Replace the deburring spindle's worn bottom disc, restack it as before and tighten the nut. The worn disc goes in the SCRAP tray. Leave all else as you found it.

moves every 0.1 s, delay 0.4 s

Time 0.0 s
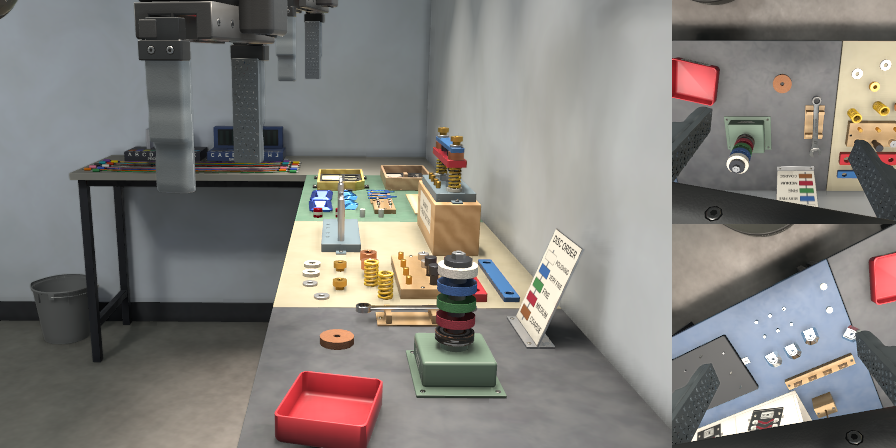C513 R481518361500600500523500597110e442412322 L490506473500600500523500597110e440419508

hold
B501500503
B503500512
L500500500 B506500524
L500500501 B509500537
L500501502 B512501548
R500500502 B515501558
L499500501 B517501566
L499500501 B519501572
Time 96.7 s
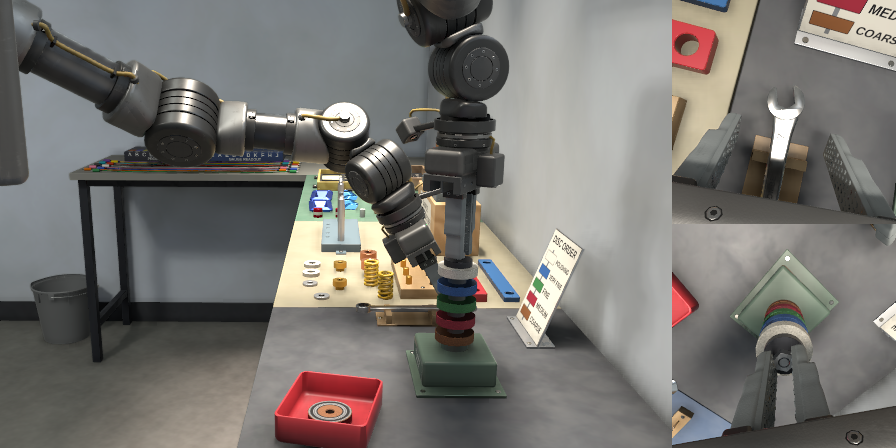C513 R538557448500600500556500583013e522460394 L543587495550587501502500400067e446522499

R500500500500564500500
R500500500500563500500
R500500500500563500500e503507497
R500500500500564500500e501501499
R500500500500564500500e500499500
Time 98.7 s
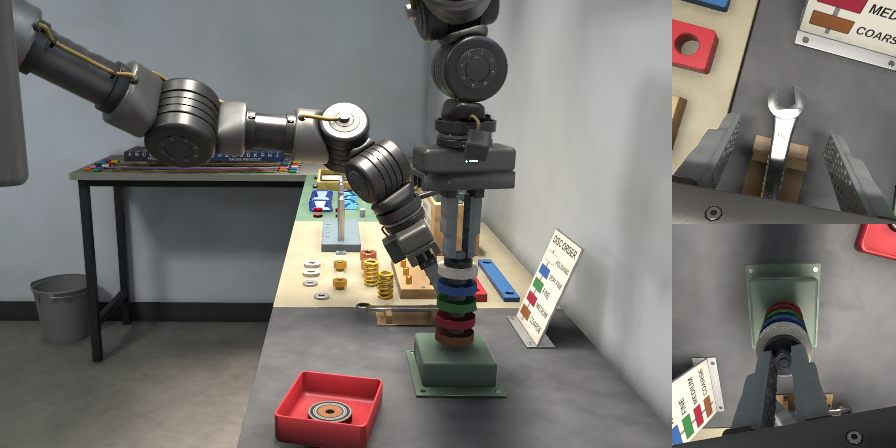C513 R538557448500600500400500501013e525468392 L543586495550587501503500400067e446522499

R500500500500550500500
R500500500500527500500
R500500500500509500500
hold
hold
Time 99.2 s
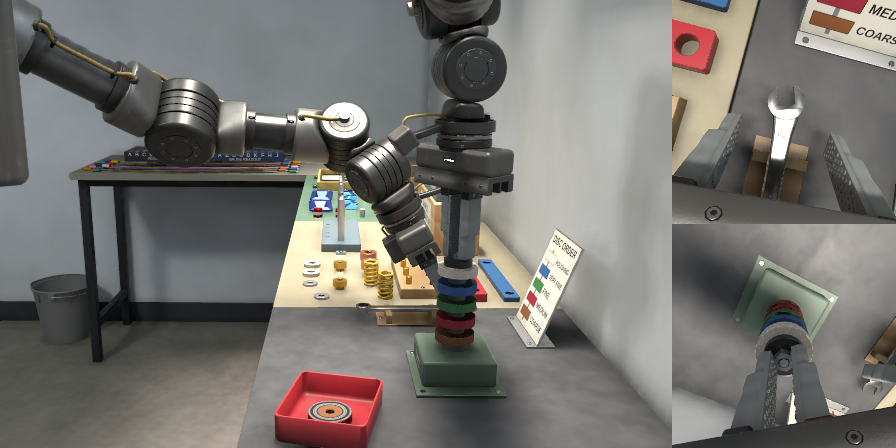C513 R538557448500600500450500587013e525470391 L543587495550587501503500400067e446523499

R500500500500499500510
hold
hold
hold
R500500500500496500500
R499500500500476500500
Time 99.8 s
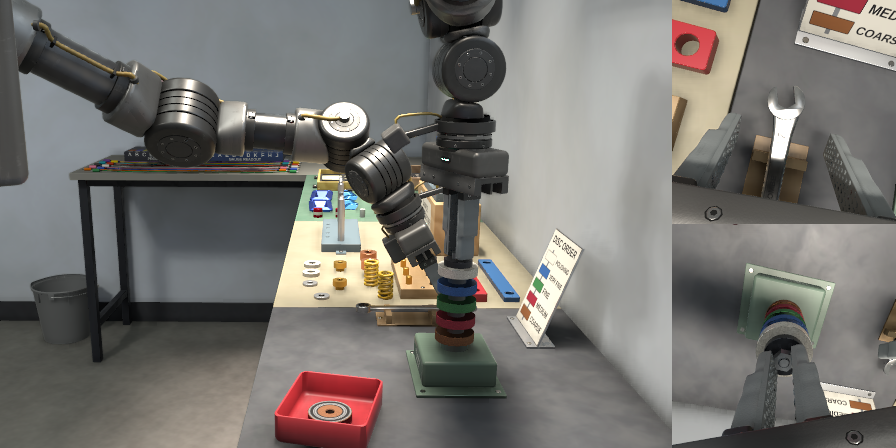C513 R538557448500600500457500590015e525471391 L543587495550587501503500400067e446523499

R499500500500454500500e497487503
R500500500500440500500
R500499500500436500500
R500499499500436500500
R500500500500437500500e495485504
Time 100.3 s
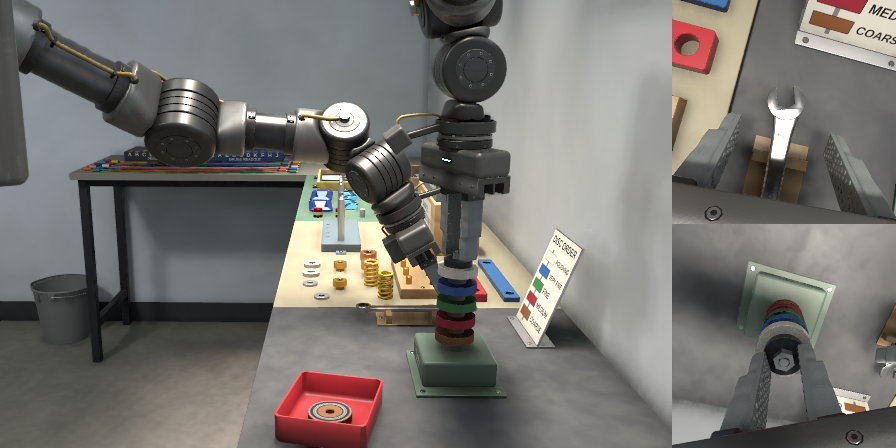C513 R538558448500600500440500580023e525469392 L543587495550587501503500400067e446522499

R500500500500437500500
R499500500500437500500
R500499500500437500500e498494501
R500499500500436500500e500499499
R500500500500437500500
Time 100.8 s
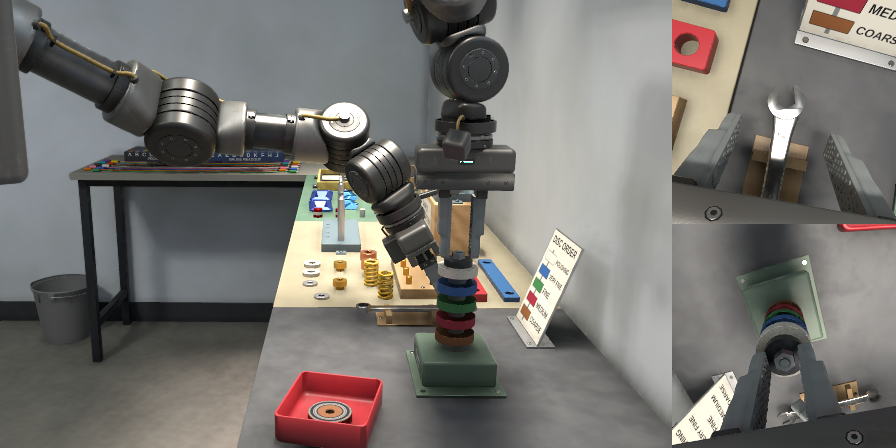C513 R538558448500600500401500484023e523462393 L543587495550587501502500400067e446522499

R500500500500437500500e500498499
R500500500500436500500e502501497
R500500500501436500500
R500500500500437500500e499499501
R500499500500436500500e500500500 L499500500500500500467
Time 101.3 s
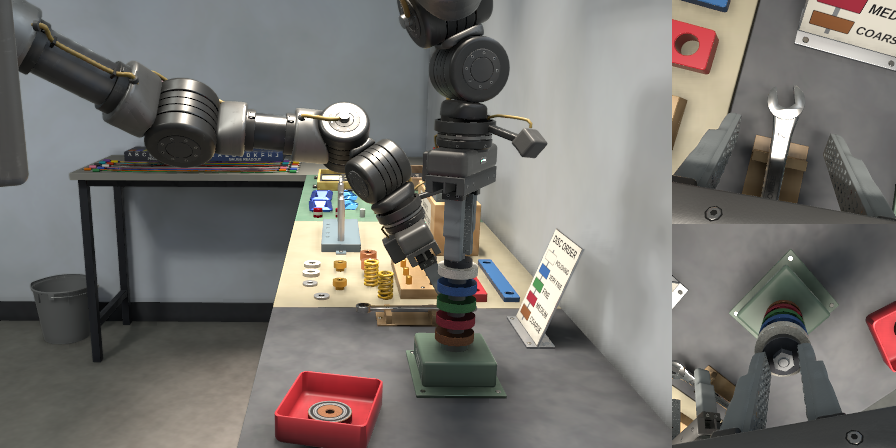C513 R538557448500600500468500405023e522459394 L543587495550587501503500400067e446523499

R499500500500437500500e501502499 L491499500
R500500500501436500500e501500499 L482498499500499500500
R500500500500437500500e500499499 L475498499
R500499500500436500500e500500500 L474499499500499500500
R500500500500436500500e500501500 L481506499500499500500
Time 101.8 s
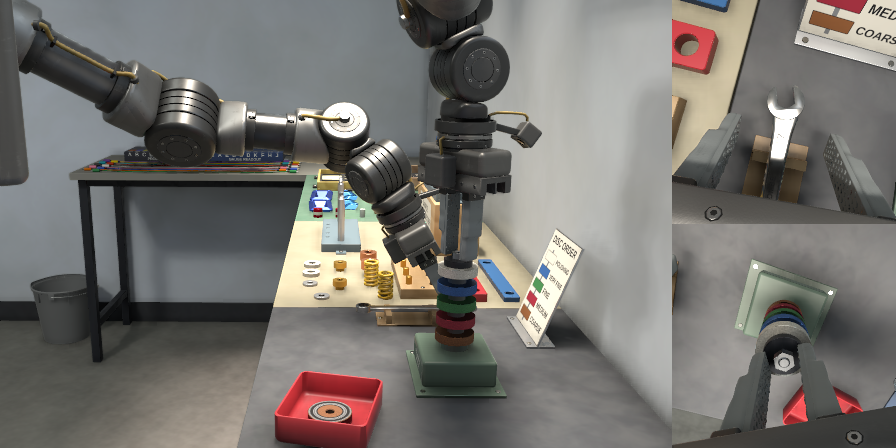C513 R538557448500600500570500428023e522460394 L543587495550587501503500400060e445523500

R500500500500436500500e501500498 L490514499
R500501499500437500500e501500498 L497517499
R500500500500441500476e500499499 L500514500500500500466
R500500500500460500500
L499503500
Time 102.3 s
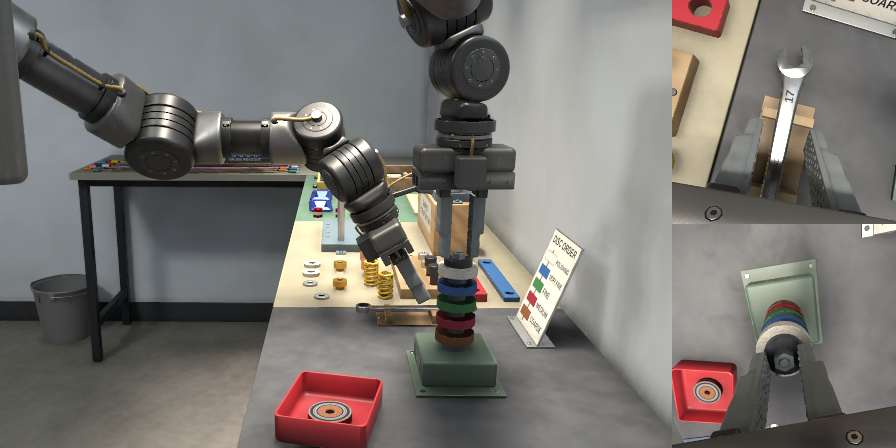C513 R538557448500600500596500529023e522460394 L533587495550587502504500400034e435530504

R500499500500497500500
R500499500500504500500
R500499500500524500500
R500499500500547500500
R500499500500561500500
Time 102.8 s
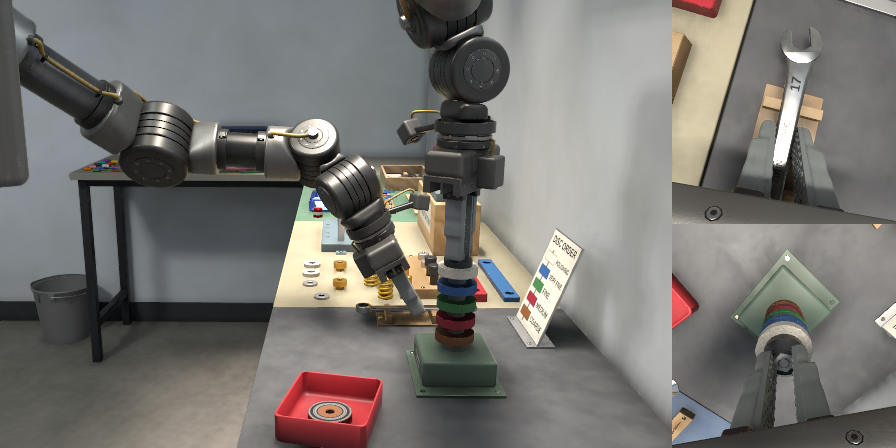C513 R538557448500600500556500583014e522459394 L532592495550587502504500400015e435531504

R500499500500563500500
R500499500500563500500
R500499500500563500500
R500499500500564500500e503507497
R500499500500563500500e500500500
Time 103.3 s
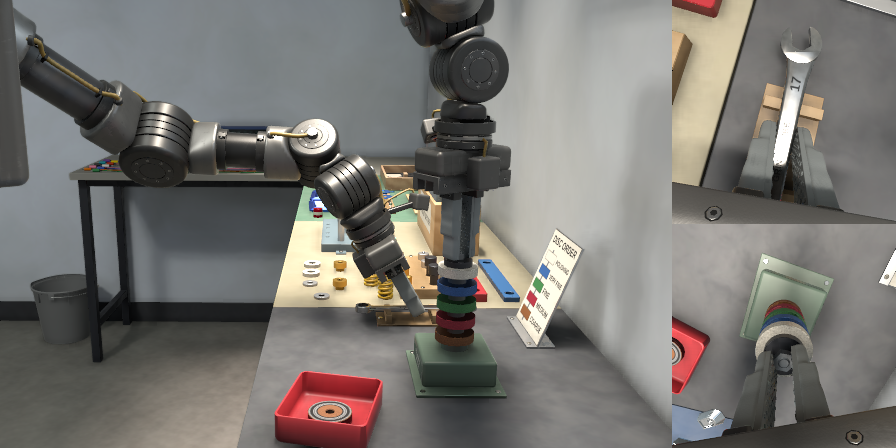C513 R538558448500600500595500533014e524465393 L532592495550587502504500400015e435531504

R500499500500563500500e499497501
R500499500500563500500e500500500
R500499500500563500500e500501500
R500499500500563500500e499499501
R500499500500564500500e499499501
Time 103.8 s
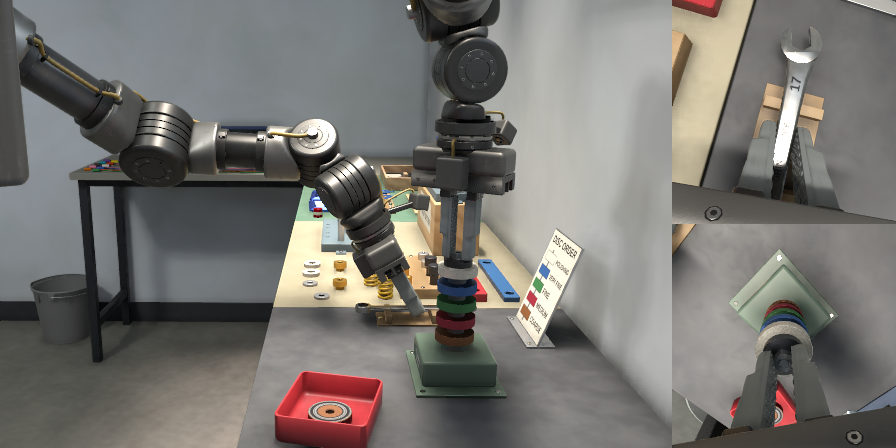C513 R538558448499600500573500431014e525468392 L532592495550587502504500400015e435531504

R500499500500563500500e499500501
R500499500500563500500e500500500
R500499500500564500500e499498501
R500499500500563500500e500500500
R500499500500563500500e500501500
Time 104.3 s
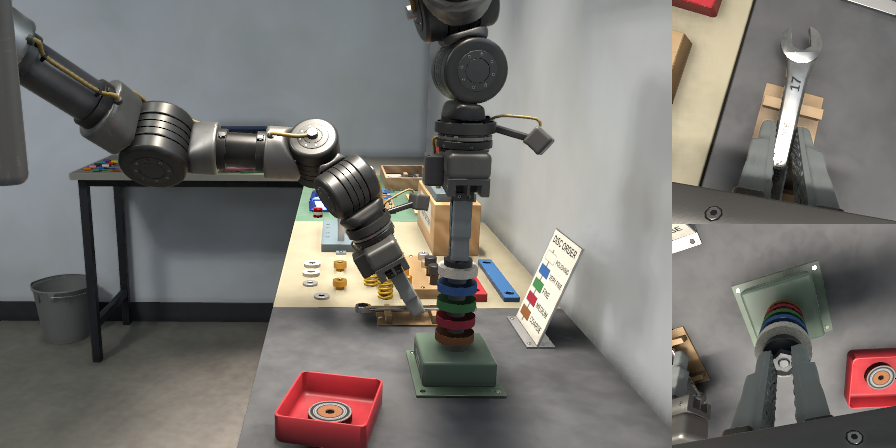C513 R538558448500600500473500404014e525468392 L532592495550587502504500400015e435531504

R500499500500563500500e500499500
R500500500500564500500e500499500
R500500500500564501500e501501499
R500500500500564501500e500500500
R500500500500563501500
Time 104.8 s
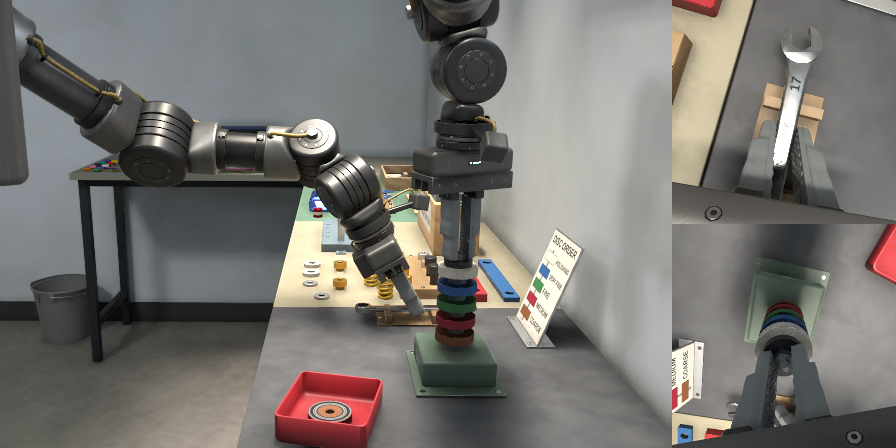C513 R538558448500600500402500479014e525468392 L532592495550587502504500400015e435531504

R500500500500559500500
R500499500500539500500
R500499500500517500500
hold
hold
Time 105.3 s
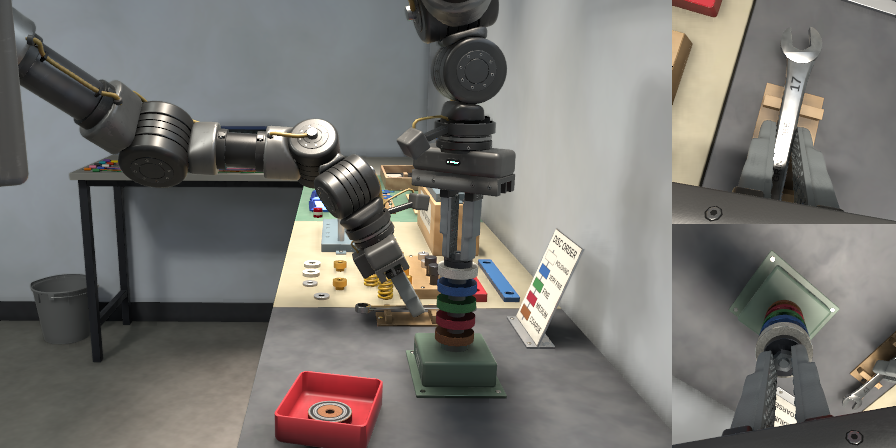C513 R538558448500600500436500577014e525470392 L532592495550587502504500400015e435531504

hold
hold
R500499500500500500513 L500490500
R500498500 L500479498
R500490500e500489499 L498464494
R499481499500498500500e499480499 L493456486500499500500
